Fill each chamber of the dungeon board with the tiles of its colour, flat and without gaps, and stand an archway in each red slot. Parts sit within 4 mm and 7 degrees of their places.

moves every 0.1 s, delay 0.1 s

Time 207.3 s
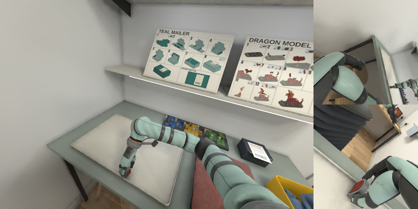C529 R482622314500600500449500414019t513517605i513561606m505536562e562588322 L430603198560485578565453441080t513510603i518411604m503410605e486586122 E467518

Rt500502499i500497499
R502498500t500506498i500494498
R506493502500503500500t501510498i501490497m500500497
R512485504500507500500t501512497i501489497
R523475508500513500500
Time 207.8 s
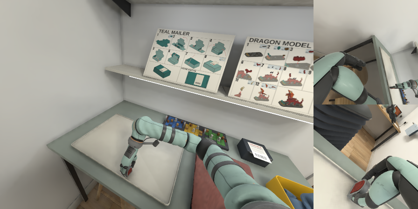C529 R484620314500600500446500416017t513518604i513558605m505536560e563588322 L430603198560485578565453441080t513510603i518411604m503410605e486586122 E467518

R533469513500519500500m500500497
R542476516500523500500t500511498
R547487518500526500500m500500497
R549494519500527500500e556482473
R549497520500527499500t501511498m500500497
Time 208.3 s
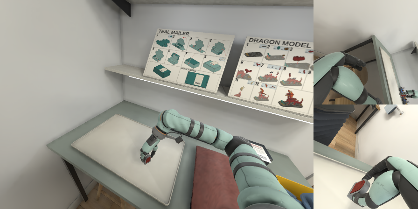C529 R505609323499600500417500445016t513518604i513558605m505537556e588577318 L430603198560485578565453441080t513510603i518411604m503410605e486586122 E467518

R548499520500527499500
R548499519500527499500
R548499519500528499500m500501499e536469464
R548500519500528499500e529482465
R548500519500527499500
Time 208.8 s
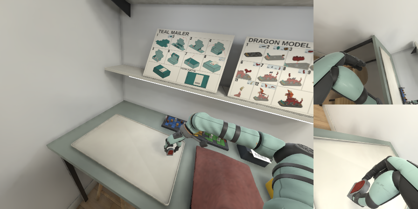C529 R532609335500600500400500495017t513518604i513558605m505537554e613561299 L430603198560485578565453441080t513510603i518411604m503410605e486586122 E467518

R549499519500527499500
R550499519500528499500
R550499519500528499500
R549499519500528499500
R549500519500528499500
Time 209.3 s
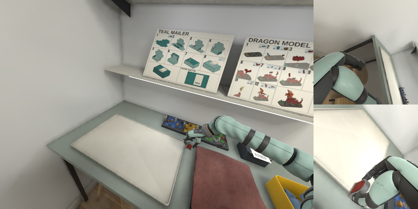C529 R559609346500600500411500546017t513518604i513558605m505537553e624563281 L430603198560485578566453441080t513510603i518411604m503410605e486586122 E467518

R550500519500528499500
R550500520500529499500
R549500519500529499500
R549500519500528499500
R550500519500528500500
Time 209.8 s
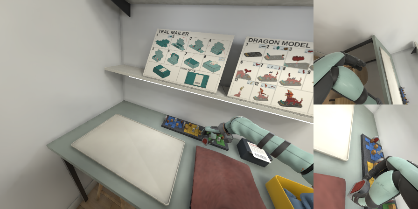C529 R586609358500600499447501585017t513518604i513558605m505537553e627564272 L430603198560485579566453441080t513510603i518411604m503410605e486586122 E467518

R550500519499529500500
R549500519499529499500
R549500519500528499500
R549501519500528499500
R548501518500528499500
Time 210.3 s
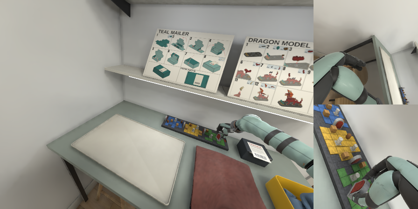C529 R613609369499600498498502600017t513518604i513558605m505537553e627561274 L430603198560485579566453441080t513510603i518411604m503410605e486586122 E467518

R544502516500526499500
R537505513500522499500
R526511508500515499500
R516517504500509499500
R508516501
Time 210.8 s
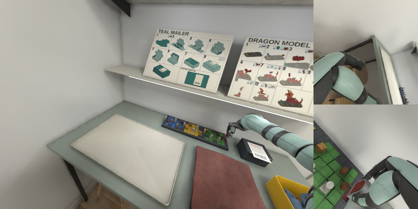C529 R632613377499600499535502593017t513518604i513558605m505537553e623558282 L430603198560485579566453441080t513510603i518411604m503410605e485586122 E467518

R502511499
R499505499500501500500
hold
hold
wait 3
R499498498
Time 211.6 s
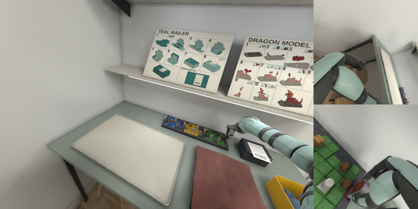C529 R634617377499600498538502592017t513518604i513558605m505537553e622560284 L430603198560485578566453441080t513510603i518411604m503410605e485586122 E467518

hold
hold
hold
R499500499
R499502499500501499500
R499504499e499498502
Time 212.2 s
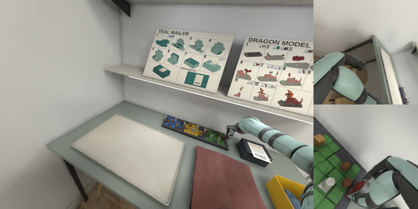C529 R633618377500600498538502592017t513518604i513558605m505537553e623560283 L430603198560485579566453441080t513510603i518411604m503410605e485586122 E467518

R499505499
hold
R500500499
hold
hold
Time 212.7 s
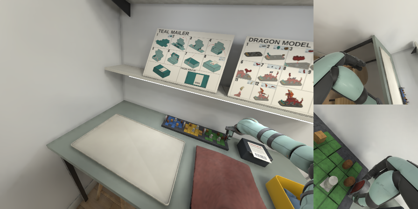C529 R633620377500600498539502592017t513519604i513558605m505537553e622559284 L430603198560485579566453441080t513510603i518411604m503410605e485586122 E467518

R499499498501500499500t500508499i501492499m500500499
R498500498501500498500t500503500i500497500m500500499
R499499499501501498500t500499500i500501500m500500501
R499498499t500498500m500500501
Rt500498500i500501500
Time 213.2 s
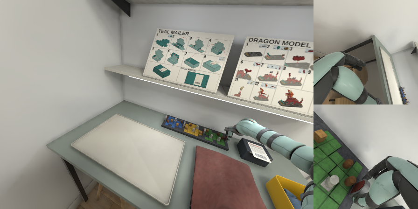C529 R633620377503600500540499592019t512517604i512560605m505537553e623559283 L430603198560485579566453441080t513510603i518411604m503410605e485586122 E467518

Rt500498500i500502500
R500496499t500495500i500506500m500500501
R500494499t500490500i500511500m500499504
R500490499m500500505
R499486499m500500505
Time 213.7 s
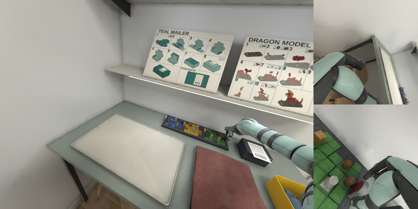C529 R633620377503600500540499592027t512512605i512566606m505537555e623559283 L430603198560485579566453441080t513510603i518411604m503410605e485586122 E467518

R499482499m500500505
R500480499t501500500
R500487499
Rm500500501
hold
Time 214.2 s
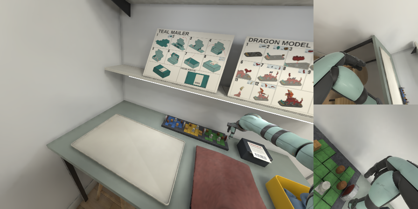C529 R633612377502600500540499592035t513507604i512572605m505537562e623556282 L430603198560485578566453441080t513510603i518411604m503410605e485586122 E467518

hold
R499493498
R497488495
R494489486
R491492477
R488495472
